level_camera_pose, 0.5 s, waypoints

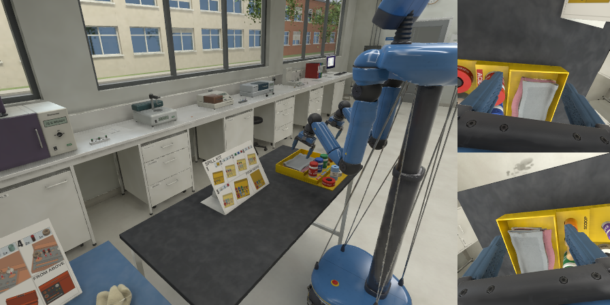R 700 616 1730, -23 95 22, 70 32 -64, 94. L 416 618 1430, -22 95 21, -71 -30 64, 94. Base. Camera 832, -1 39 92, 100 3 0
R675654682477595522570532436094 L604655608478595521429470564094 B500500500

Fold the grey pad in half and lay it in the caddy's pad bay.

R692652689473593525569537437094 L597653588474593524431464563094 B500499500
